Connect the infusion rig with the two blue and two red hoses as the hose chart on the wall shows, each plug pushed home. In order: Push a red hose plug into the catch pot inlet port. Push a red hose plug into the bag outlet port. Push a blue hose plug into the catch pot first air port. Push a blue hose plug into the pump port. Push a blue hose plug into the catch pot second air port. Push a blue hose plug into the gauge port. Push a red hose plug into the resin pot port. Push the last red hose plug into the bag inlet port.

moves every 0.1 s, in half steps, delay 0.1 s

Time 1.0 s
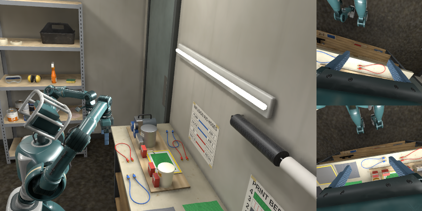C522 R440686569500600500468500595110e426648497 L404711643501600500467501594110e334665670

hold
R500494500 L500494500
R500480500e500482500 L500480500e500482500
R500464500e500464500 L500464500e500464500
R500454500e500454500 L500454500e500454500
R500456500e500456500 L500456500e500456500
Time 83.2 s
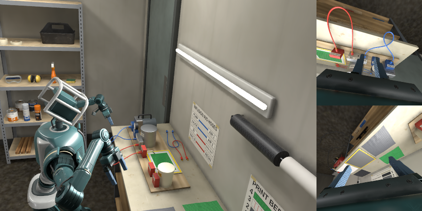C522 R470701510545588485531500595110e429683451 L429732705540591513471500596028e335708701

B500504496
B501508493
B501512490
B501516488
B501519486
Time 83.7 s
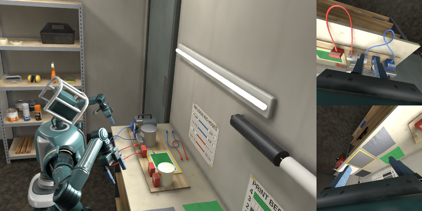C522 R467701512545588484534500594110e425683454 L431732708540591511474500596028e338708706

B501521483
B502524480
B502527478
B503529477
B503531475
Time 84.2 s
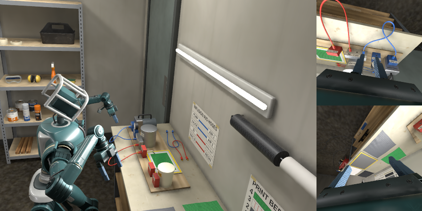C522 R459701519543588480541500591110e413683463 L440732718541591508482500598028e345708721

B503534473
B502535471
B503537470
B503538469
B504539468
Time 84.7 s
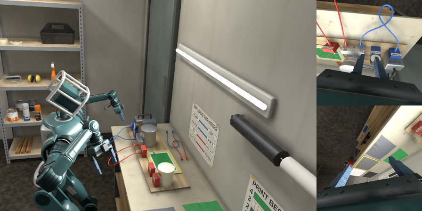C522 R450701527541588476550500587110e398683478 L451732727542591504491500600028e358708742

B504540468
B503540468
B503540468
B503540468
B504540468
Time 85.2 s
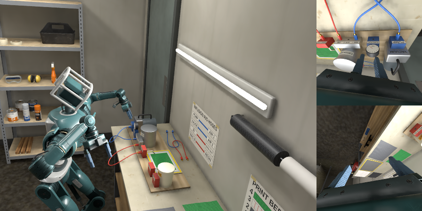C522 R441701539538588471560500580110e383683497 L465732738542591499503500600028e375708763

B504538468
B503537470
B503536470
B503534472
B503533473
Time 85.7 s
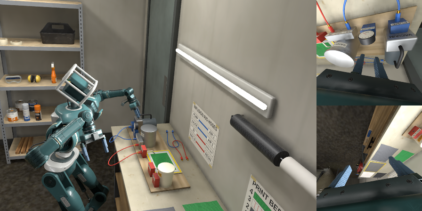C522 R433701552534588467569500572110e371683515 L481732746542591494515500599028e393708781

B502531476
B502528478
B502525480
B502523481
B501520484
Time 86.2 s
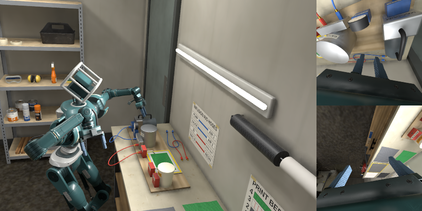C522 R429701560532588465574500567110e364683529 L491732750541591491522500597028e407708793

B501516487
B501513489
B501510492
B500506495
hold
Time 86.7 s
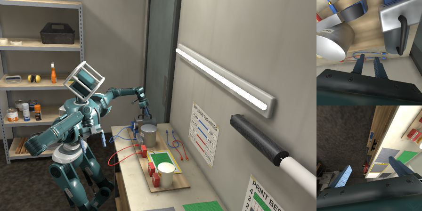C522 R427701565531588463577500564110e361683536 L496733752541591489526500597028e414708798

hold
hold
hold
hold
hold
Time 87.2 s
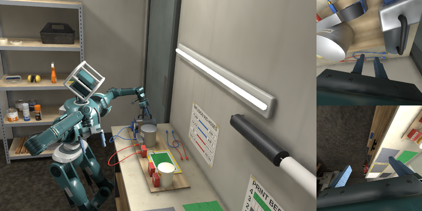C522 R427701564531588463577500564110e361683536 L496732752541591489526500597028e413708798

L506500503500492500500
L515498506500482500500
L523498508500472500500
L526498511500464500500
L527496512502462499500
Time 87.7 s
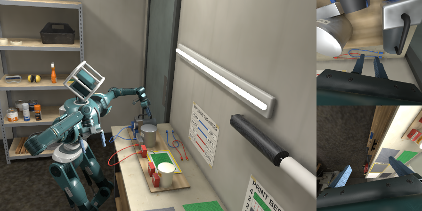C522 R427701564531588463577500564110e361683536 L500732754542591497507500600028e417705797

L527496512502460499500
L527496512500460500500
L529496511500462500500
L527496512502462499500
L527496512503460501500
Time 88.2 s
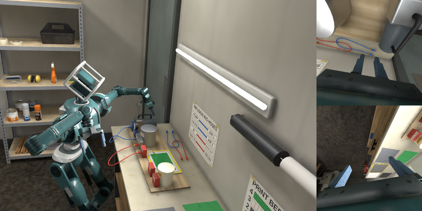C522 R427701564531588463577500564110e361683536 L507731757541590512472500596028e427701795

L527496512501462502500
L526496511500462500500
L525498512502462499500
L526498511502460499500
L526496511500462500500
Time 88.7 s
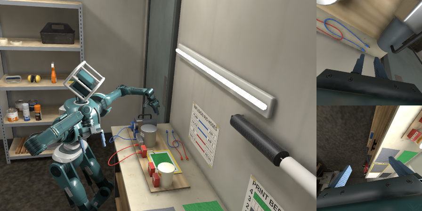C522 R427701564531588463577500564110e361683536 L514730760534590526440500580028e437697791

L525496512500462500500
L525496512502462499500e534480479
L524498510502462499500e537476475
L525496509500462500500
L524498510500462500500
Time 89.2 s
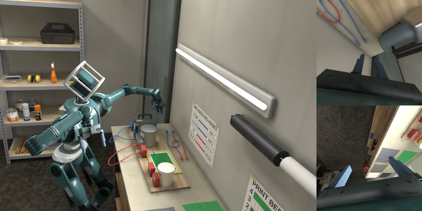C522 R427701564531588464577500564110e361683536 L522729763521591537414500551028e446692785

L524502510502462499500
L525504509502462499500
L524506510500462500500
L523508508500462500500
L523512508502462499500
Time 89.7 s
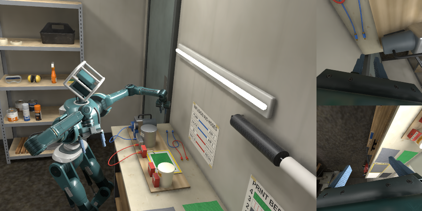C522 R427701564531588463577500564110e361683536 L528731765509591542402500521028e456690777

L524520507502464499500
L534548511500472500500
L542580514500482500500
L534602511502488499500e531532469
L523606508502490499500e521532475
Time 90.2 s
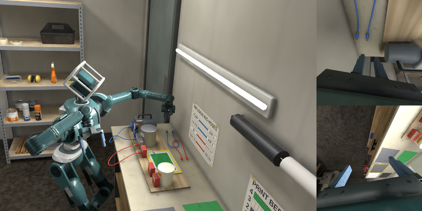C522 R427701564531588463577500564110e361683536 L537750767498590543400499497028e465694767

L515598506501492497500
L512586505501494497500
L508566502499494498500
L505546502500496500500
L503524501500498500500
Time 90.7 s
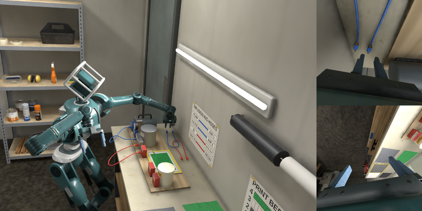C522 R427701564531588464577500564110e361683536 L539767768496590543400500491028e469702762

hold
hold
hold
hold
L502516504499502498500
L500534509497506499500
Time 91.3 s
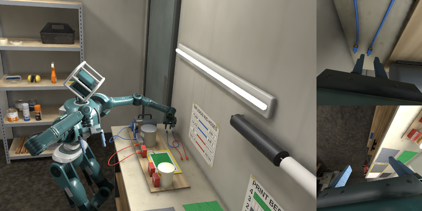C522 R427701564531588464577500564110e361683536 L539770769497591542400500492028e469704762

L499544514
L500544516
L500536513500502500500
L499524510
L498512505
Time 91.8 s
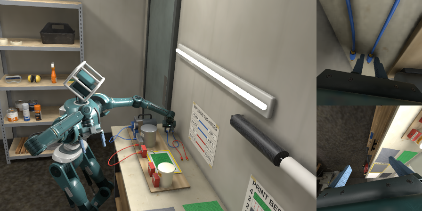C522 R427701564531588464577500564110e361683536 L539779772497591542400500495028e469708762

L499504503
hold
hold
L500500500500500500471
hold
hold
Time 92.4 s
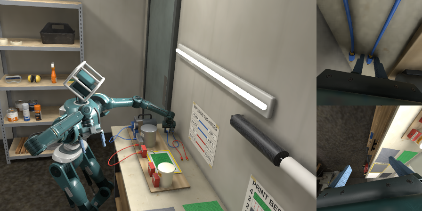C522 R427701564531588464577500564110e361683536 L539780772498591542400500495017e469708762

hold
hold
hold
L500496500
L500482500
L501462497
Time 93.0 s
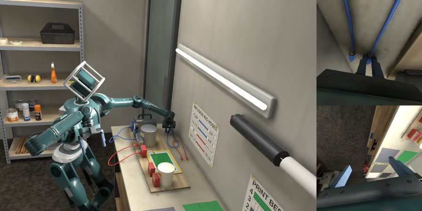C522 R427701564531588464577500564110e361683536 L539778772498591542400500495015e468708762

L505440484504504500500e497464504
L509424470512510500500
L515416457519520501500
L517414452523524501500
L521414450525526500500
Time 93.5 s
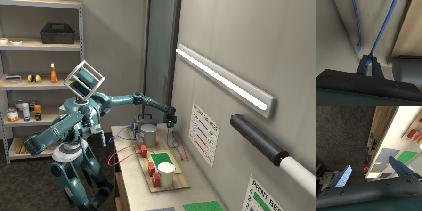C522 R427701564531588464577500564110e361682536 L542756763505584554400500509015e469699761

L521416450526526497500
L522412449525528496500e510460476
L521412447527528495500e509460475
L521412447527526495500e508464473
L521412447526526493500e506462474
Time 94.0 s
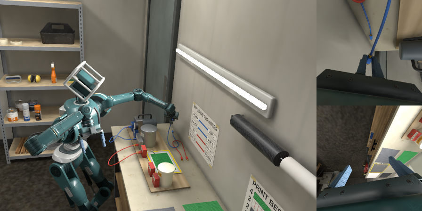C522 R427701564531588463577500564110e361683536 L547735750523570568405500532015e472689755

L522414449525526491500e504464475
L523414446524526489500e501466477
L523414446521526488500e502462474
L524410444523528488500
L522410445522528486500
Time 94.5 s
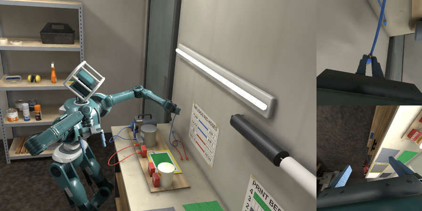C522 R427701564531588463577500564110e361683536 L553712736547551572416500554015e472679748

L522412445522526486500
L524410444521526484500
L524412444520526482500e493466479
L523410442519528481500e491464480
L521412443517528481500e490466482
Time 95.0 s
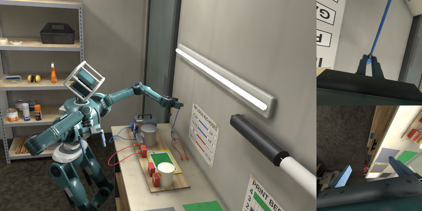C522 R427701564531588463577500564110e361683536 L559686719572526564433500575015e471671743

L521410443516526480500
L520408446515524481500
L514408456509516488500
L509408470
L503422485e491470471
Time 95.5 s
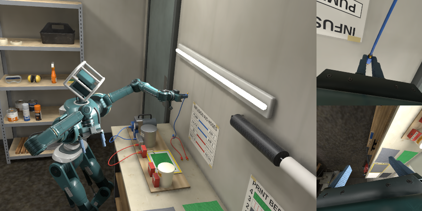C522 R427701564531588463577500564110e361683536 L562664708582513555444500583015e469664736

L502438495e490474478
L500454500
L500466500
L500470500
L499472498
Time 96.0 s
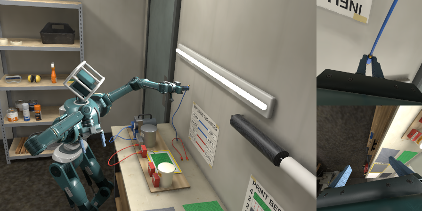C522 R427701564531588464577500564110e361683536 L562652707582513555444500583015e467659732

L500474500
L500476500
L500476500
L500476500
L500480500
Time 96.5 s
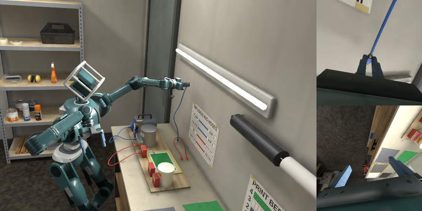C522 R427701564531588463577500564110e361683536 L562645707582513555444500583015e467658730

L500482500
L500482500
L500484500
L500484500
L500486500
